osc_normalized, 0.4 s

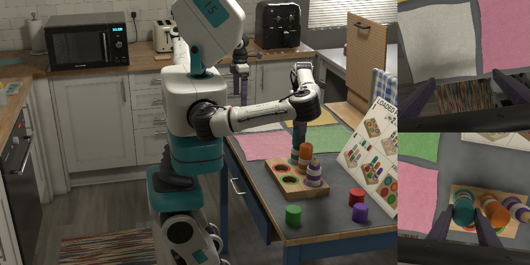R 431 -75 1007, 0 1 -100, 1 -100 -1, 45. L 310 349 1020, 0 0 -100, 0 -100 0, 128. Base. Camera -201 -1597 1776, 14 90 -42, 98 -17 -3

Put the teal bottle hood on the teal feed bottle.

[0.000, 0.001, -0.064, 0.000, 0.000, 0.000, 0.38, 0.000, 0.000, 0.000, 0.000, 0.000, 0.000, -1.00, 0.000, 0.000, 0.000]
